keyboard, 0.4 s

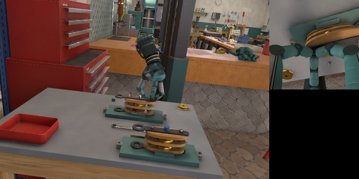R 102 338 874, -1 100 0, -65 -1 76, 8, tips 0 -12 136, 11 6 136, -11 6 136. Base. Camera 1277, 3 33 94, 100 -10 0

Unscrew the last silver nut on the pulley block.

> s1 q48 x8 thumb 0 2 -2 index -2 -1 -2 middle 2 -1 -2
